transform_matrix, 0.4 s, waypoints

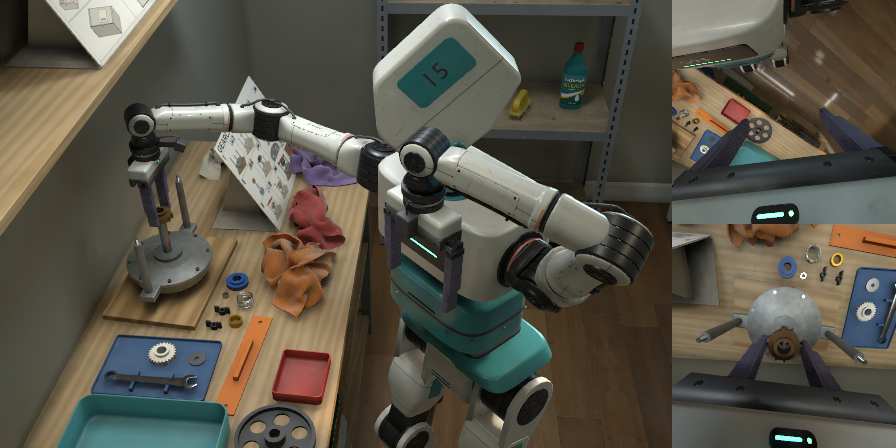R 414 -641 217, 0 0 -100, 76 66 0, 61. L 271 139 447, 0 0 -100, 0 100 0, 128. Base. Camera 951 866 1330, -46 -65 -61, -80 60 -4
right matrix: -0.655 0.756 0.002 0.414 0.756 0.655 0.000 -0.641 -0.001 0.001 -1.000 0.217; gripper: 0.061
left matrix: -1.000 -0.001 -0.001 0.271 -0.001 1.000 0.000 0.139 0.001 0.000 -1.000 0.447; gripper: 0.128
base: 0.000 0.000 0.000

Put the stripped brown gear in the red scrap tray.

right matrix: -0.826 0.564 0.000 0.410 0.564 0.826 -0.003 -0.601 -0.001 -0.003 -1.000 0.255; gripper: 0.053
left matrix: -1.000 0.000 0.000 0.272 0.000 1.000 -0.001 0.139 0.000 -0.001 -1.000 0.447
